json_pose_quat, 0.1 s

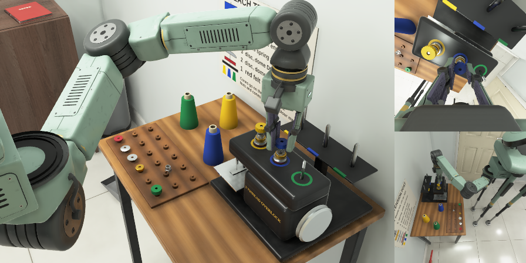R 699 -19 196, 1 0 -100, 47 -88 1, 24. Base. Camera 220 -506 715, 40 70 -59, 85 -52 -3
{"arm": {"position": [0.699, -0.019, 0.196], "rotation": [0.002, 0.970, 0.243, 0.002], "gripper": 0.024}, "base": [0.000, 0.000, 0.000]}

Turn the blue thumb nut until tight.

{"arm": {"position": [0.698, -0.019, 0.196], "rotation": [0.003, 1.000, 0.001, 0.002], "gripper": 0.018}}
